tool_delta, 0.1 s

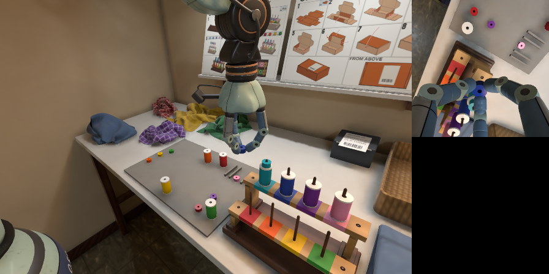R 62 233 399, 0 100 1, 69 0 72, 15, tips 0 -15 146, 12 7 146, -15 8 146. Base. Camera 1228, -4 46 89, 100 8 0

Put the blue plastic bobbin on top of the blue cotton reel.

R445509493500499500485t500508496i491495495m510494495
